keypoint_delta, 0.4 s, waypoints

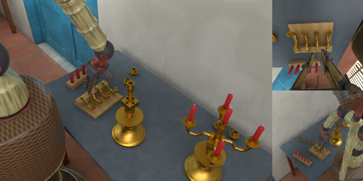R -182 845 898, -29 93 23, -64 -1 -77, 28. Base. Camera 1700, 3 70 72, 100 -4 0

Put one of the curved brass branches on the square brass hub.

R501545499499499501499499501
